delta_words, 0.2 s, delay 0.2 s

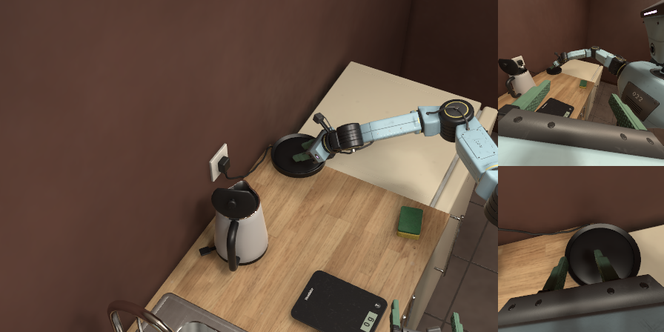R 106 1536 1447, -64 67 37, 51 0 86, 50. L 304 1202 682, 13 25 96, 97 16 -17, 110. Camera 1619, -3 74 67, 100 4 0

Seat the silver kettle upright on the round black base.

R right 1 down 1 away 6 tipaway 0 L right 0
